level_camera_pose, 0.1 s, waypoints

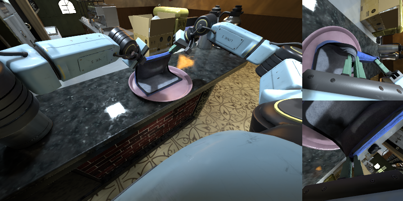R 122 225 635, -49 69 53, -87 -41 -27, 8. L -41 229 522, 24 58 78, 64 -69 32, 7. Camera 1397, 0 71 70, 100 0 0
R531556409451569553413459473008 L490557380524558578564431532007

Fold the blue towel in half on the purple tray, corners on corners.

R531561410451568554413459473005 L488562381523558578565431533006
